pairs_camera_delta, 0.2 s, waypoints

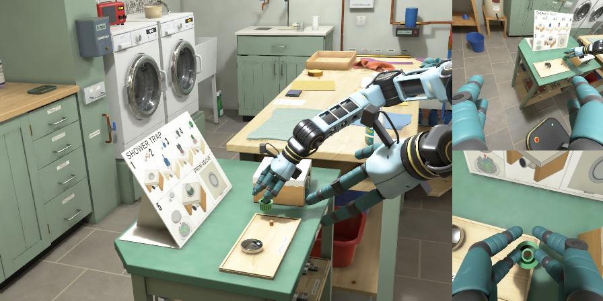R 104 122 1506, -57 76 33, 9 -34 93, 12, tips 19 -14 131, 19 14 131, -19 16 132, -19 -16 132. L 181 52 779, -48 30 82, 67 -48 57, 112, tips 19 66 131, 19 -66 131, -19 -66 131, -19 66 131. Base. Camera 726, -4 -94 -34

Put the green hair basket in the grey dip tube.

R: position x=+14 y=-63 z=+21 rotation rx=+0.5 ry=+10.3 rz=+3.7 grip=+2 thumb thumb_x=+0 thumb_y=+0 thumb_z=+0 index index_x=+0 index_y=+1 index_z=+0 middle middle_x=+0 middle_y=-1 middle_z=+0 ring ring_x=+0 ring_y=+1 ring_z=+0 | L: position x=+0 y=+0 z=+0 rotation rx=+0.0 ry=+0.0 rz=+0.1 | base forward=+0 left=+0 turn_left=+0.0
